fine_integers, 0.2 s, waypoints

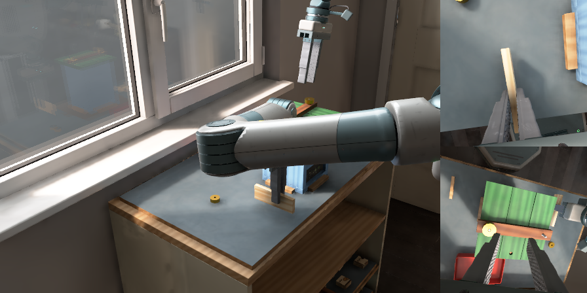R 545 -129 339, 3 25 -97, 3 97 25, 46. L 504 117 71, 0 0 -100, -11 -99 0, 11. Base. Camera -33 1121 816, 52 -72 -45, -82 -57 -4
54524,-12916,33910,460,30905,3903,4579,50377,11652,7079,-31344,1683,-58,1079,0,0,0

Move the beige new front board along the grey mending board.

54602,-14804,33342,9857,30001,2215,4579,50381,11634,7114,-31341,1691,-52,0,5,-1,-1
